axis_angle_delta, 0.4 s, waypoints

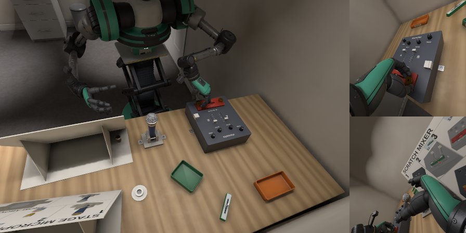R 393 -299 213, 45 88 16, 89 -46 0, 96, tips 15 -12 123, 21 106 124, 4 106 125, -13 107 122, -28 104 102. L 494 96 102, 1 -1 -100, -80 -60 0, 23, tips 14 -27 124, 23 -66 125, 6 -65 125, -10 -42 56, -22 -41 51. Base. Camera 983 -368 744, -54 36 -76, 48 88 8

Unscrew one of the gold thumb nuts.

right position: 0.0 0.0 0.0
left position: 0.0 0.2 0.0; rotation: 0.02 0.00 -1.00 42.1; gripper: 3.2; thumb: 0.1 0.3 0.0; index: 0.0 -0.5 0.1; middle: 0.1 -0.5 0.0; ring: 0.0 0.1 0.6; little: 0.1 0.1 0.5
base: 0.0 0.0 0.0
